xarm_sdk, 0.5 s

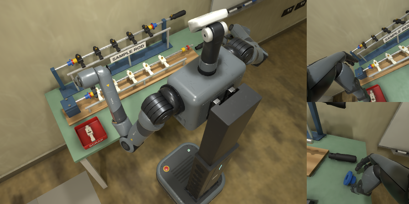R 433 -615 42, 8 38 -92, 92 -39 -9, 26, tips 17 17 123, 26 75 125, 6 44 74, -13 40 67. L 468 337 372, 0 0 -100, -100 0 0, 96, tips 17 13 122, 29 -106 123, 6 -107 125, -18 -107 121. Base. Camera -323 515 1390, 44 -30 -85, -63 -78 -4
right.set_servo_cartesian([432.5, -614.6, 42.2, -174.6, -22.3, 64.7])
right.set_gripper_position(227)
right.move_thumb(16.5, 17.5, 123.3)
right.move_index(26.1, 75.3, 124.6)
right.move_middle(5.6, 43.9, 74.5)
right.move_ring(-13.1, 40.0, 66.5)
left.set_servo_cartesian([467.9, 336.6, 372.1, -179.9, 0.0, -90.0])
left.set_gripper_position(850)
left.move_thumb(16.9, 12.7, 122.0)
left.move_index(29.1, -106.0, 123.5)
left.move_middle(5.6, -106.9, 124.6)
left.move_ring(-18.0, -107.0, 121.0)
base.move(0.0, 0.0, 0.0)

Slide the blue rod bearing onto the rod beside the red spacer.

right.set_servo_cartesian([433.2, -605.5, 21.3, -175.0, -22.2, 63.9])
right.set_gripper_position(224)
right.move_thumb(16.6, 17.2, 123.3)
right.move_index(25.8, 75.4, 124.6)
right.move_middle(5.6, 43.9, 74.6)
right.move_ring(-13.2, 39.9, 66.0)
left.set_servo_cartesian([468.2, 336.5, 372.0, -179.9, 0.0, -90.0])
base.move(-0.1, 0.0, 0.0)
